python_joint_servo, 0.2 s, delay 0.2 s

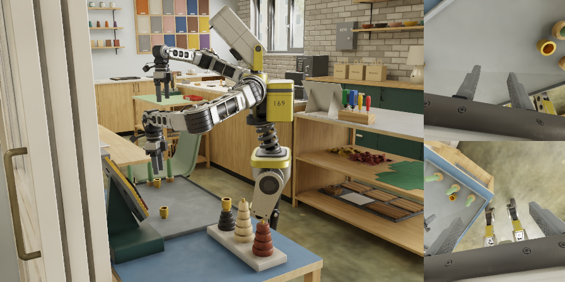R joints 113 13 -93 75 -68 98 -117, 465 -23 1183, 0 0 -100, 0 -100 0, 110. L joints 67 65 -76 109 81 -89 -138, 393 304 942, -6 0 -100, -1 -100 0, 45. Torso joints 473. Base. Camera -127 1788 1417, 19 -95 -23, -98 -19 -3
right.servo_j([1.981, 0.223, -1.617, 1.309, -1.195, 1.715, -2.037])
right.gripper.move(0.110)
left.servo_j([1.166, 1.137, -1.335, 1.897, 1.412, -1.547, -2.405])
left.gripper.move(0.045)
torso.move(0.473)
base.move(0.000, 0.000, 0.000)

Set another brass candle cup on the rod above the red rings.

left.servo_j([1.161, 0.851, -1.360, 1.797, 1.296, -1.535, -2.328])
